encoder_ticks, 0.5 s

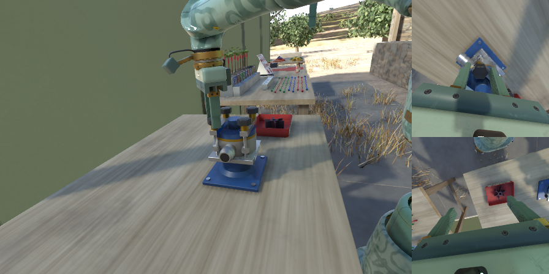R joints 134 53 -97 112 -107 128 -165, 399 -244 369, 0 0 -100, 0 100 0, 110. L joints 102 35 -100 68 -116 102 37, 598 261 162, 0 0 -100, 58 -82 0, 41. Torso joints 321. Base. Camera 401 707 309, 42 -83 -36, -91 -41 -11
3569,2653,949,3321,826,3509,167,110,3206,2441,915,2825,731,3204,2468,41,321,0,0,2048

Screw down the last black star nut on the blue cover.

3569,2652,949,3321,826,3509,167,110,3165,2444,990,2826,656,3255,3214,41,321,0,0,2048
